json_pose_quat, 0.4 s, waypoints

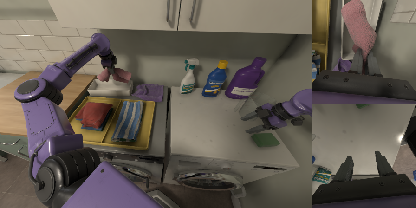R 610 -172 112, -5 39 -92, -89 -43 -14, 56. L 534 636 195, 28 25 -93, 80 48 37, 14. Base. Head 32 46. Camera 119 43 573, 59 37 -72, 53 -85 0
{"right": {"position": [0.610, -0.172, 0.112], "rotation": [0.159, -0.836, 0.510, 0.125], "gripper": 0.056}, "left": {"position": [0.534, 0.636, 0.195], "rotation": [0.060, 0.477, 0.858, 0.181], "gripper": 0.014}, "base": [0.000, 0.000, 0.000], "head": [0.558, 0.804]}

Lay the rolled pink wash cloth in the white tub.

{"left": {"position": [0.529, 0.663, 0.190], "rotation": [0.061, 0.478, 0.854, 0.195], "gripper": 0.012}}
